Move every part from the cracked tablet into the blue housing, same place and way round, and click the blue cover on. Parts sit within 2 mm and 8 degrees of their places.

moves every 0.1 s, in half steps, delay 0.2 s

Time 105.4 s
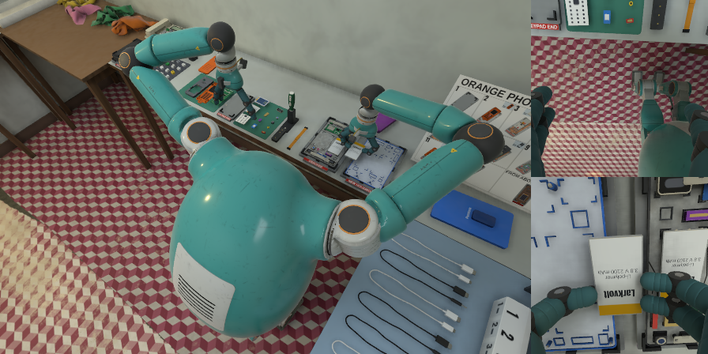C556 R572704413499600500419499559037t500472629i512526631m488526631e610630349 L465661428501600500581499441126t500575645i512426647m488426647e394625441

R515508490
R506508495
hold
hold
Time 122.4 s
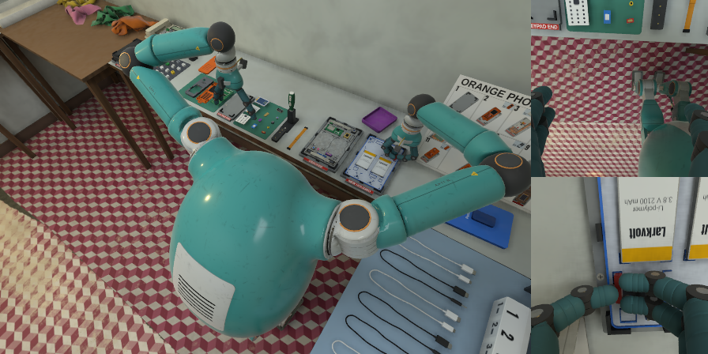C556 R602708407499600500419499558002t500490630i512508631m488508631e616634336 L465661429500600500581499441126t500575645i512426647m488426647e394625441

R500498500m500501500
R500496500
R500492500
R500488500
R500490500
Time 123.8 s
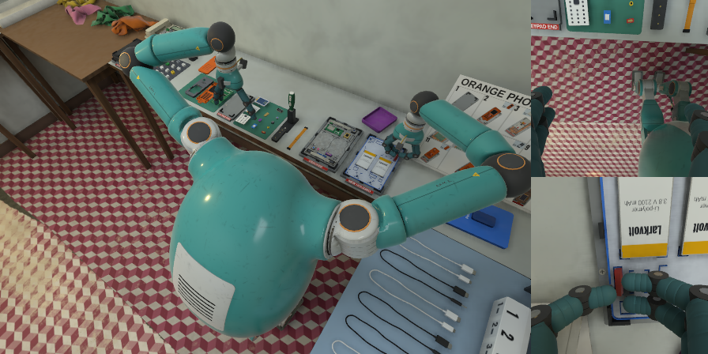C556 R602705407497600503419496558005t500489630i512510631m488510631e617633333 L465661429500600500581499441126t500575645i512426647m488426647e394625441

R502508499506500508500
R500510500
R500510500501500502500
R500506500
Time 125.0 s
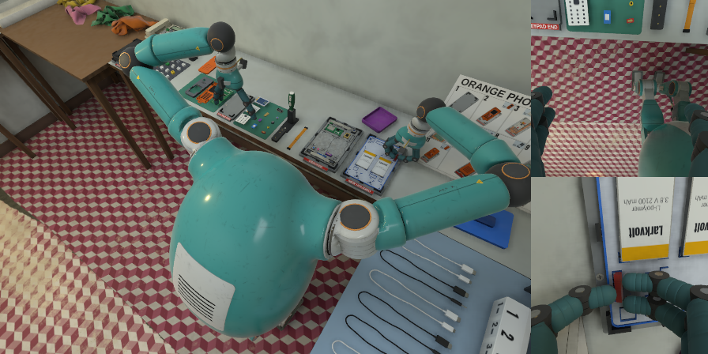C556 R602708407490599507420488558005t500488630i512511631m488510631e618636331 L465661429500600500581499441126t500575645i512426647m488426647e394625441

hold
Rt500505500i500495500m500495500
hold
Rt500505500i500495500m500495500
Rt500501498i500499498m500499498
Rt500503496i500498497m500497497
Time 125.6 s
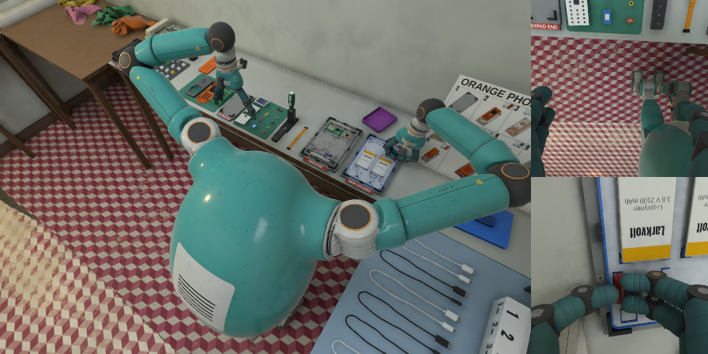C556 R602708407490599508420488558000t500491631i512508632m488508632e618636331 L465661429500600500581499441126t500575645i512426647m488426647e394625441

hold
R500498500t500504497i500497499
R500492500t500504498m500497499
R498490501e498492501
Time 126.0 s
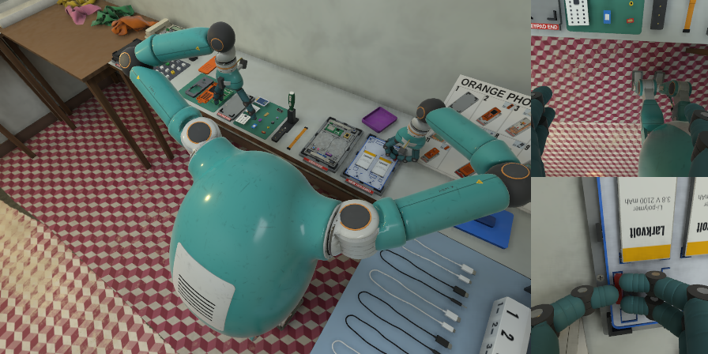C556 R602708407490599507420488558001t500490630i512508630m488508631e618636331 L465661429500600500581499441126t500575645i512426647m488426647e394625441

Re498492501
R500498500
hold
hold
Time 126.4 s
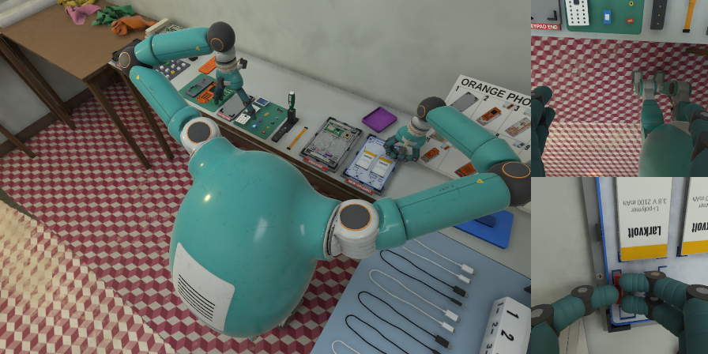C556 R602707407490599507420488558000t500490630i512508631m488508631e618634331 L465661429500600500581499441126t500575645i512426647m488426647e394625441

R500494500
R500488500499500498500
R501486502495500494500
R501490502493500490500
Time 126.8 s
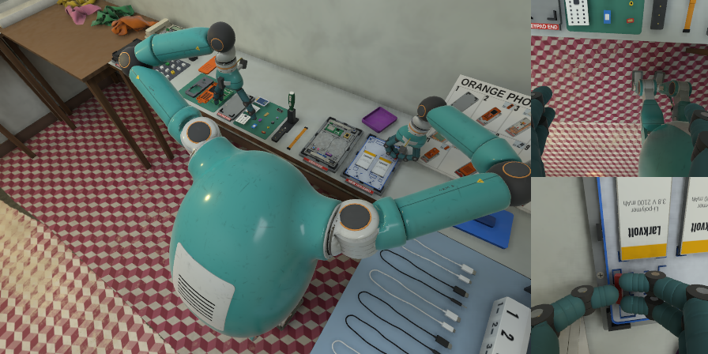C556 R602706407491599507420488558000t500490630i512508631m488508631e618634331 L465661429500600500581499441126t500575645i512426647m488426647e394625441

R500498500492500488500
R500504500492500488500
R500510500
R500510500496500497500
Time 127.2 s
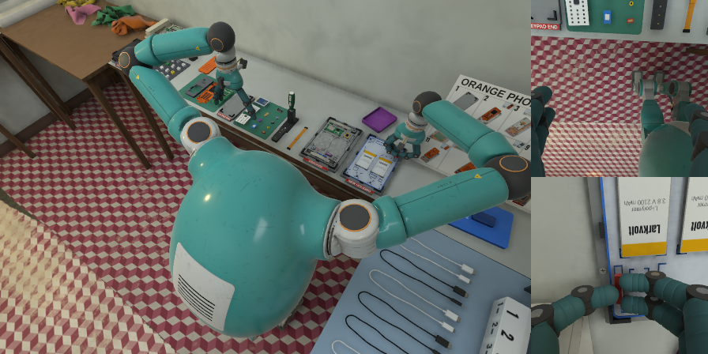C556 R602705407499600501419498559000t500490630i512508631m488508631e616633335 L465661429500600500581499441126t500575645i512426647m488426647e394625441

hold
R500502500
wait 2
R497506499
R497510499
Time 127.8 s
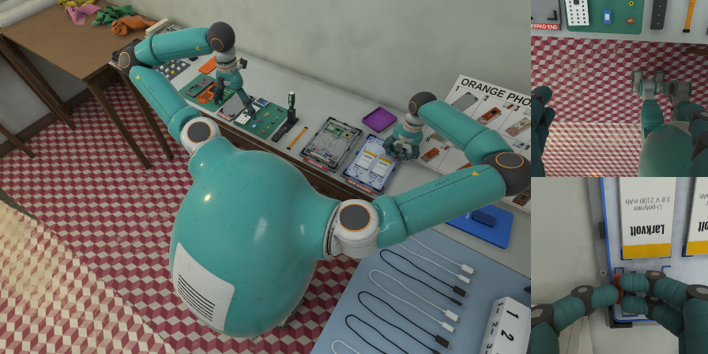C556 R602706407500600500419500559000t500490630i512508631m488508631e616633336 L465661429500600500581499441126t500575645i512426647m488426647e394625441

R499510498
R500508500
R500506500
hold
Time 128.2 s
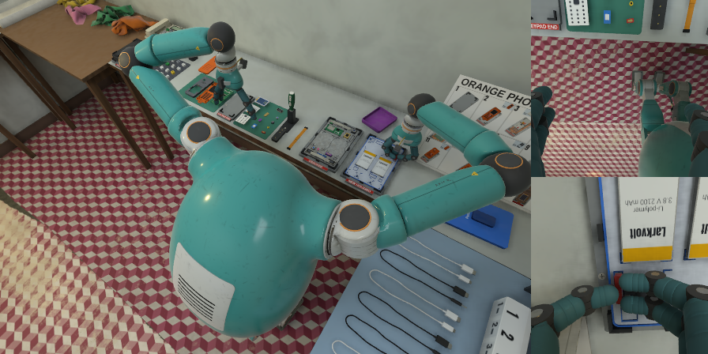C556 R602708407500600500419500559000t500490630i512508631m488508631e616634336 L465661429500600500581499441126t500575645i512426647m488426647e394625441

hold
R500500500
R500498500
R502498499502500499500
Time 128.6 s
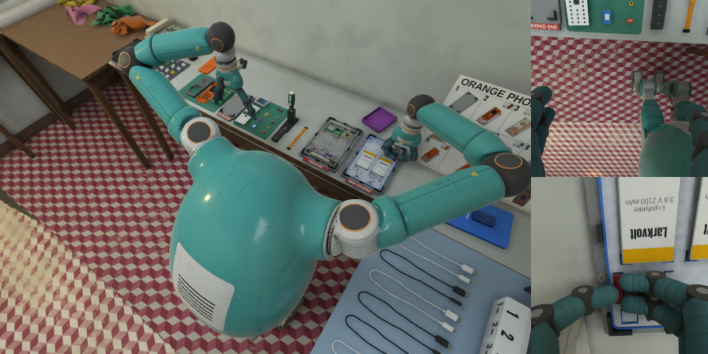C556 R602709407500600500419500559000t500491630i512508631m488508631e616634336 L465661429500600500581499441126t500575645i512426647m488426647e394625441

hold
R503500501
R501502502
R500504500
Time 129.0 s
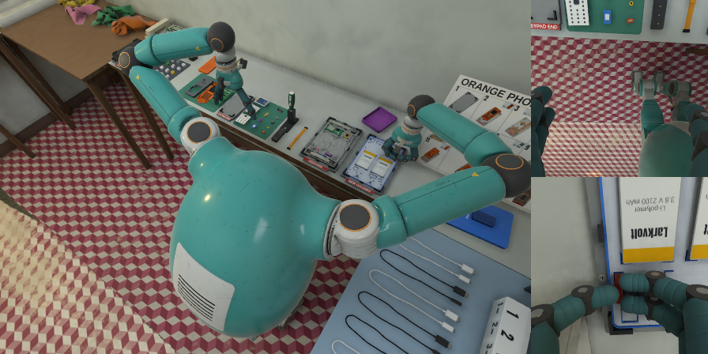C556 R602708407500600501419500559000t500491630i512508631m488508631e616634335 L465661429500600500581499441126t500575645i512426647m488426647e394625441

hold
hold
Rt500502499i500499499m500498499
Rt500500501i500499500m500499500
Rt500498500i500502500m500502500
Rt500497500i500503500m500503500
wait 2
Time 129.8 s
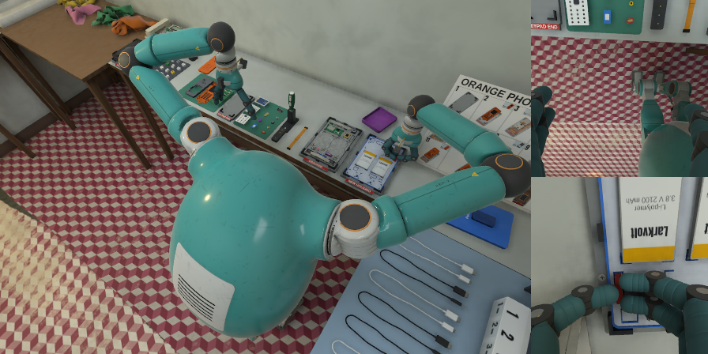C556 R602709407501600501419500559002t500490630i512509631m488509631e617634336 L465661429500600500581499441126t500575645i512426647m488426647e394625441

R500498500
R500494500
R500490500
R500488500
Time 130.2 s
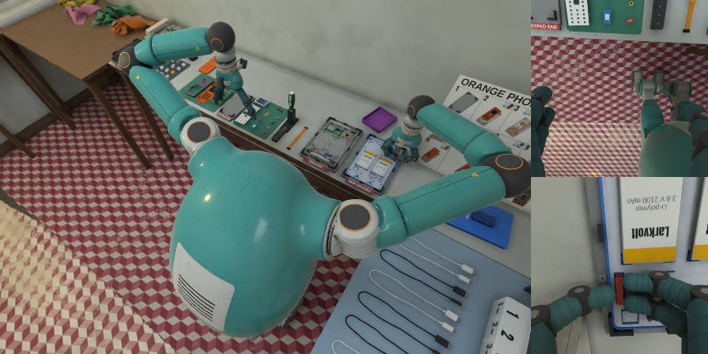C556 R602708407500600501419500559006t500488630i512511631m488511631e617634335 L465661429500600500581499441126t500575645i512426647m488426647e394625441

R500488500
hold
hold
hold
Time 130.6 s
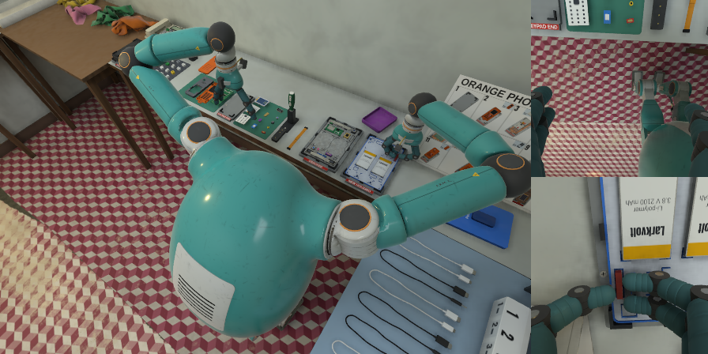C556 R602706407500600501419500559006t500488630i512511631m488511631e616633335 L465661429500600500581499441126t500575645i512426647m488426647e394625441

R494494505t500495500i500505500m500505500e496492509
R482486514e493490517
R464486527e489492530
R448490540e482496549
R430494551e475496565
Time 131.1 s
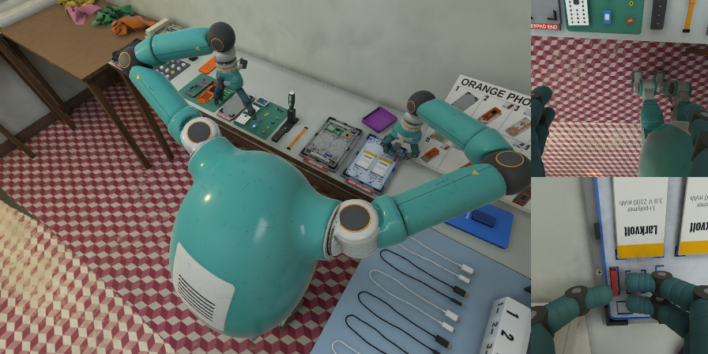C556 R600704409501600501419500559014t500484630i512515631m488515631e615632339 L465661429500600500581499441126t500575645i512426647m488426647e394625441

R417494562e467496573
R412500565e459500582
R414502564e456504576
R422504558e455506570
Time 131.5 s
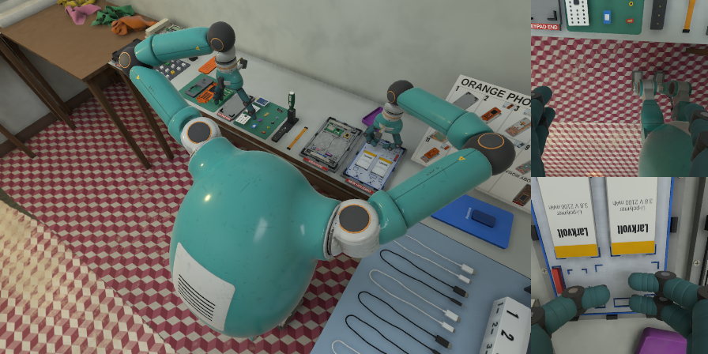C556 R584703421500600500419500559016t500483630i512516631m488516631e608631354 L465661429500600500581500441126t500575645i512426647m488426647e394625441

R431504551e454506564
R447510538501500502500e464508548
R464514525
R480512514
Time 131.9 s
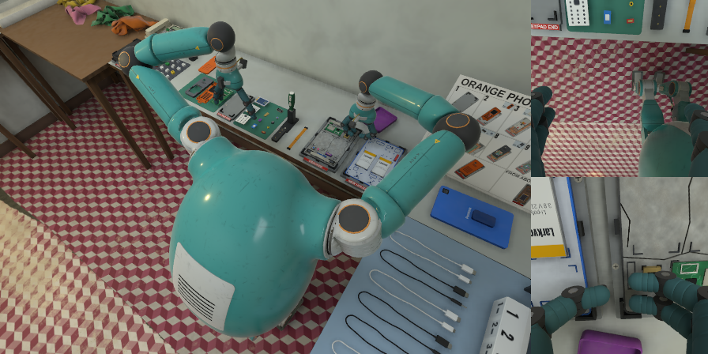C556 R567704433500600500419500559016t500483630i512516631m488516631e598633368 L465661429500600500581500441126t500575645i512426647m488426647e394625441

R492510506500500500500
R498506501
R500502500
hold
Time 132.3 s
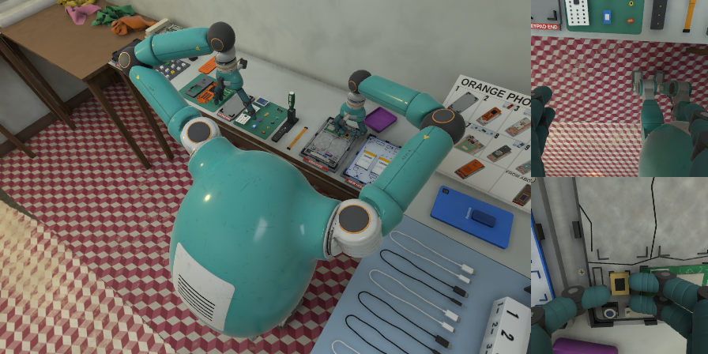C556 R563707436500600500419500559016t500483630i512516631m488516631e596634371 L465661429500600500581499441126t500575645i512426647m488426647e394625441

hold
R500504500
R501508502
R501510502
R500508500
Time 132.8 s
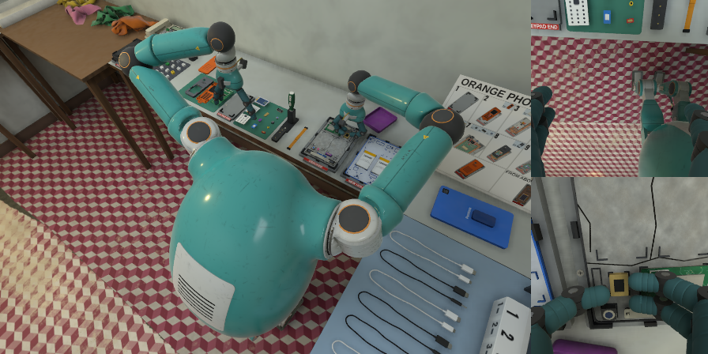C556 R563707436500600500419500559016t500483630i512516631m488516631e596635371 L465661429500600500581499441126t500575645i512426647m488426647e394625441

hold
hold
hold
R500502500
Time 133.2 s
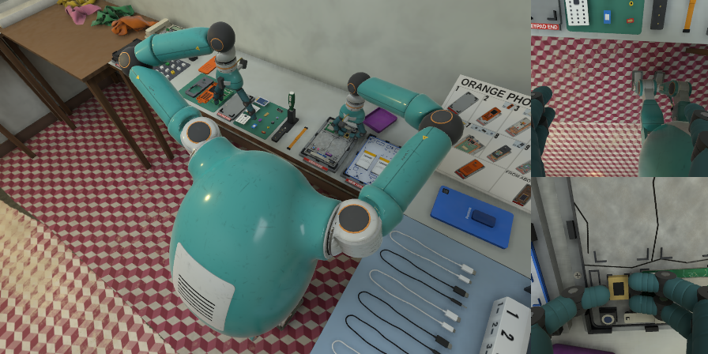C556 R564709436500600500419500559016t500483630i512516631m488516631e597635371 L465661429500600500581499441126t500575645i512426647m488426647e394625441

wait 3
Rt500506500i500495500m500494500
hold
Rt500506499i500495499m500494499
Rt500502498i500499499m500498498
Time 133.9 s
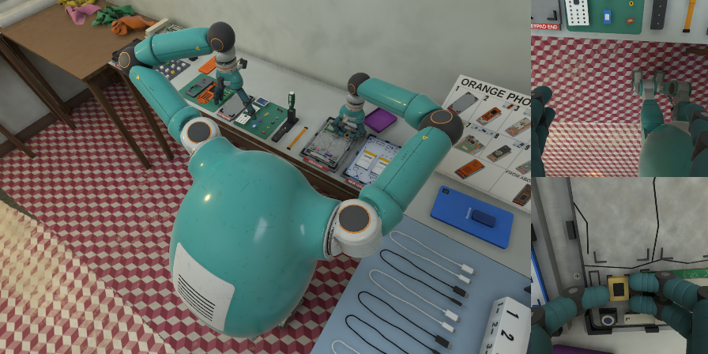C556 R564709436500600500419500559012t500485630i512514631m488514631e597635371 L465661429500600500581499441126t500575645i512426647m488426647e394625441

Rt500504496i500497497m500497497
hold
R500500500i500497498
R500494500
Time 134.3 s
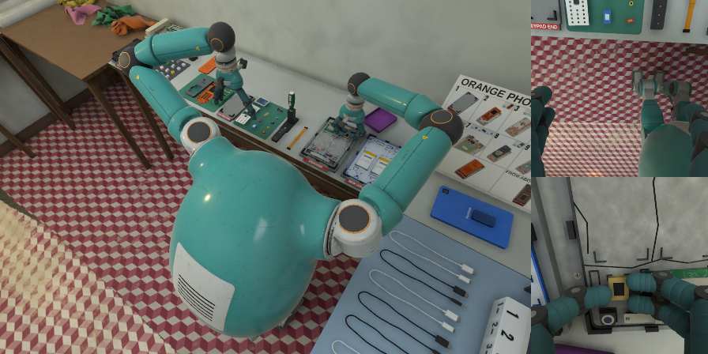C556 R564709436500600500419500559012t500485630i512514631m488514631e597635371 L465661429500600500581499441126t500575645i512426647m488426647e394625441

R500488500
R502482499
R512482492
R528484479
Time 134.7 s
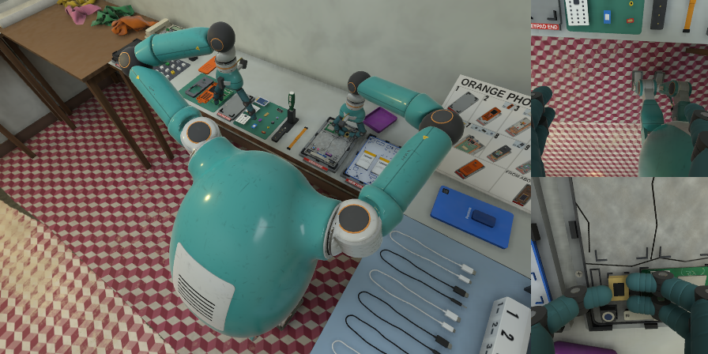C556 R564707436500600500419500559012t500485630i512514631m488514631e597634371 L465661429500600500581499441126t500575645i512426647m488426647e394625441

R545488466
R564494454e540488446
R577498445e545490434
R584498439e546496427
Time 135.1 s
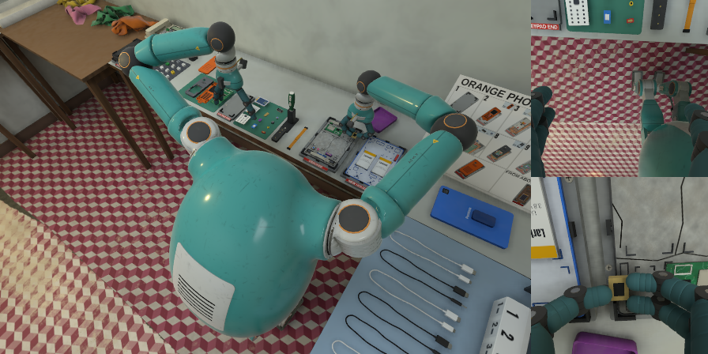C556 R573704429500600500419500559012t500485630i512514631m488514631e603632362 L465661429500600500581499441126t500575645i512426647m488426647e394625441

R585500441e541496425
R577506445
R562504455
R545508468
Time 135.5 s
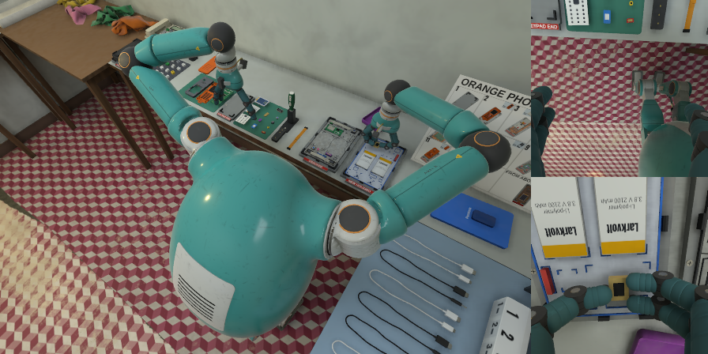C556 R591704416500600500419500559012t500485630i512514631m488514631e612632346 L465661429500600500581499441126t500575645i512426647m488426647e394625441

R528510481
R515510490
R506506495
hold
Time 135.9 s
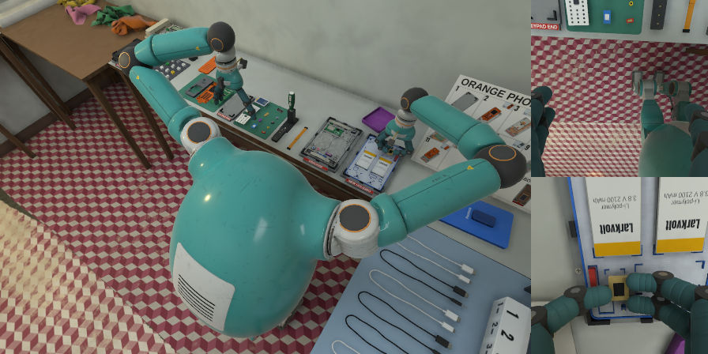C556 R598706411500600500419500559012t500485630i512514631m488514631e615633340 L465661429500600500581499441126t500575645i512426647m488426647e394625441

R500502500
hold
hold
R498504501
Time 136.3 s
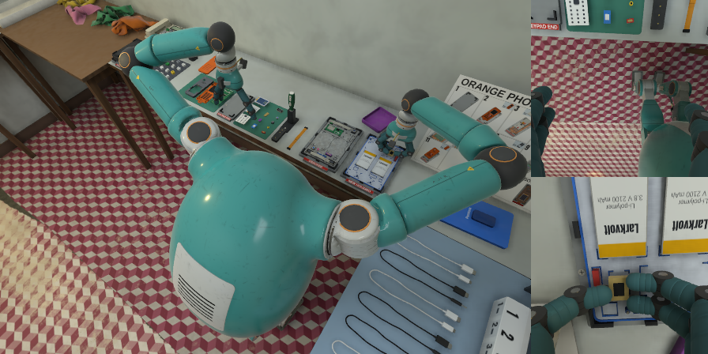C556 R598707411500600500419500559012t500485630i512514631m488514631e615633340 L465661429500600500581499441126t500575645i512426647m488426647e394625441

R498508501499498498500
R498510501
R500508500
hold
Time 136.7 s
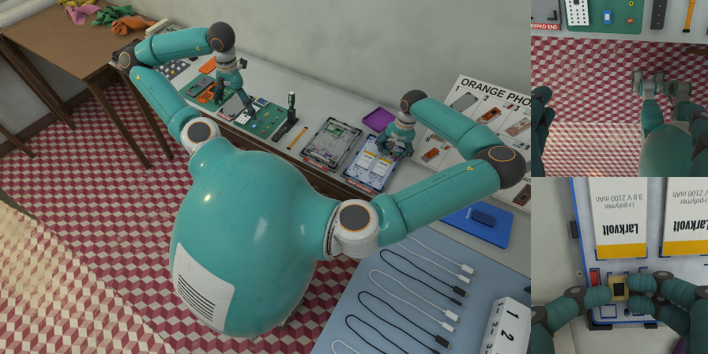C556 R598708411501600500419501558012t500485630i512514631m488514631e615634341 L465661429500600500581499441126t500575645i512426647m488426647e394625441

R500502500
hold
hold
Rt500502499i500499499m500498499
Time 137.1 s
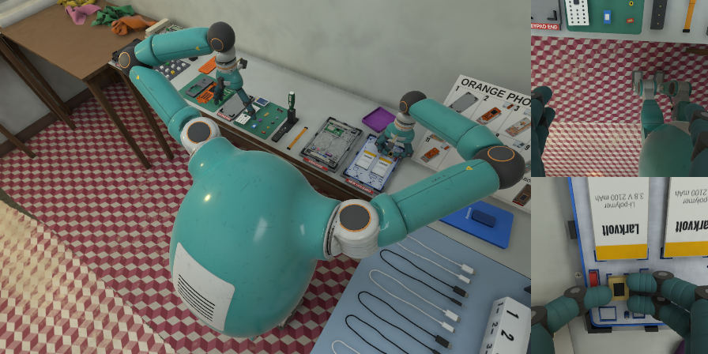C556 R598708411501600500419501558012t500485630i512514631m488514631e615634341 L465661429500600500581499441126t500575645i512426647m488426647e394625441

Rt500500501i500499500m500499500
Rt500498500i500502500m500502500
hold
Rt500498500
hold
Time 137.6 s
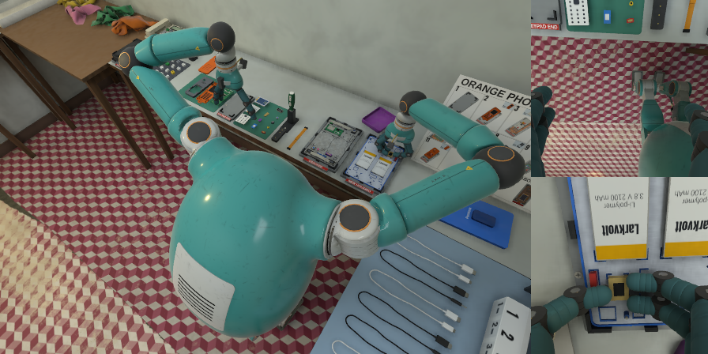C556 R598708411501600500419501558014t500484629i512515631m488515631e615634341 L465661429500600500581499441126t500575645i512426647m488426647e394625441

Rt500498501m500501500
R500500500
R498498501t500498501
R498496501t500498501
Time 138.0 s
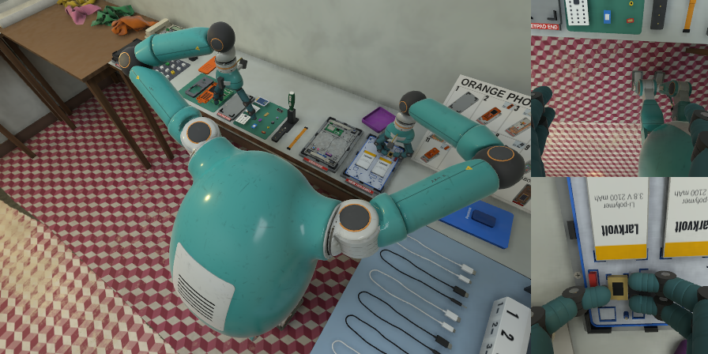C556 R598708411501600500419501558016t500483629i512516631m488516631e615634341 L465661429500600500581499441126t500575645i512426647m488426647e394625441

R500492500
R500486500
R500488500t500501500
hold
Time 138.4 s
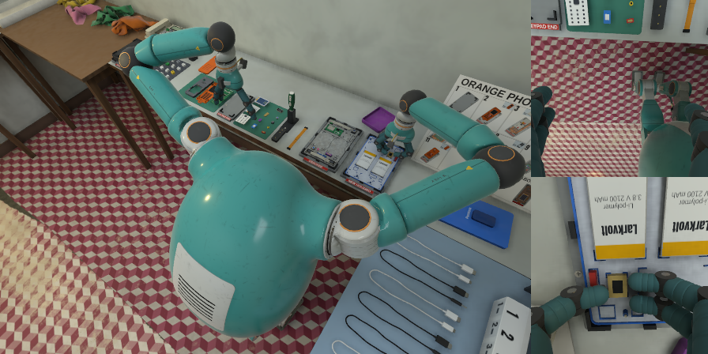C556 R598707411501600500419501558017t500482630i512516631m488516631e615633341 L465661429500600500581499441126t500575645i512426647m488426647e394625441

hold
hold
R491492500t500498500i500502500m500502500
R479486502502500499500
R459486503504500498500i500502500e493484508
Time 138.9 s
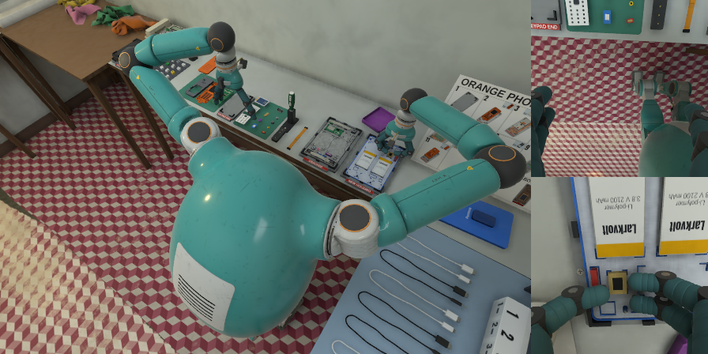C556 R597706411501600500419501558017t500482630i512516631m488517631e615633340 L465661429500600500581499441126t500575645i512426647m488426647e394625441

R442490505504500498500e490484516
R424494505504500498500e488488524
R411498507505500497500e483488533
R406502505505502497500
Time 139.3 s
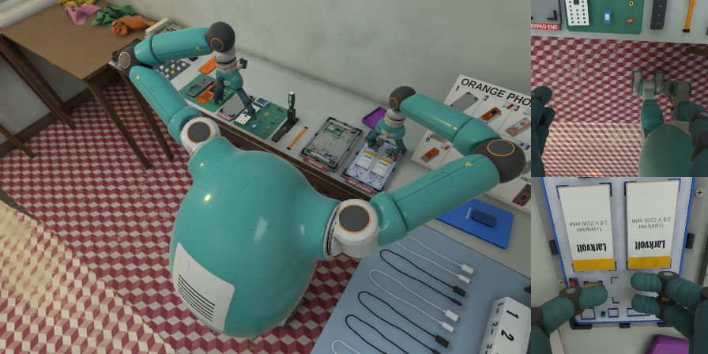C556 R585703412502600503419500558020t500481630i512518631m488518631e613630344 L465661429500600500581499441126t500575645i512426647m488426647e394625441

R404500506505500497500
R406500505504500498500
R409500506504500498500
R413502506505500497500e465488549
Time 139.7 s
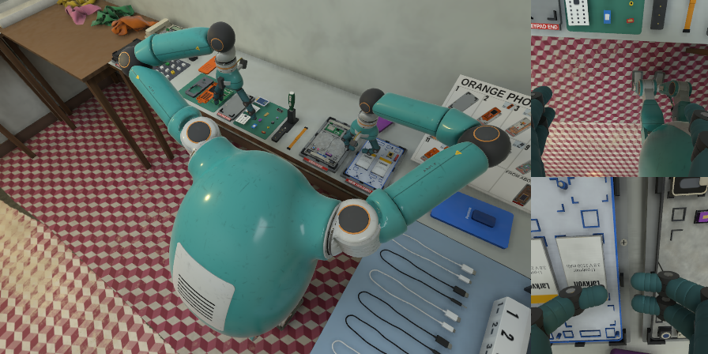C556 R564703414505600506419500558020t500481630i512518631m488518631e607628354 L465661429500600500581500441126t500575645i512426647m488426647e394625441

R424506505e465488545
R441510503504500498500
R459512503
R477512503
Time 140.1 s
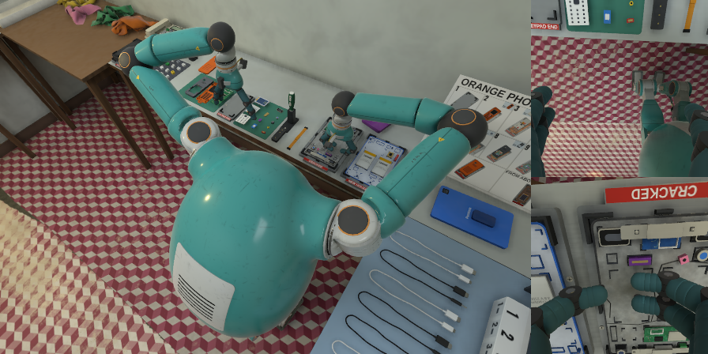C556 R548704415507599509419500559020t500481630i512518631m488518631e600626364 L465661429500600500581499441126t500575645i512426647m488426647e394625441

R489510501
hold
hold
hold
